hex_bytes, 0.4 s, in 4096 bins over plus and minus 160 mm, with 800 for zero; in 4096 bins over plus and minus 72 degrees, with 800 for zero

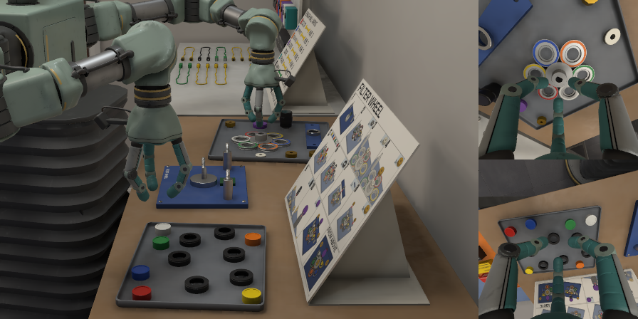R -138 441 1098, 0 100 0, 65 0 76, 37, tips 0 -27 146, 23 13 147, -23 13 147. L 62 503 1745, 0 100 0, -19 0 -98, 37, tips 0 27 147, 23 -13 146, -23 -13 146. Base. Camera 573, 0 33 94, 100 -1 0

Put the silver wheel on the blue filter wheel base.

8008017FA800800800BCD80080080080080080080080080080E7FE8608017FE7C6BBE800800800800800800800800800800800800
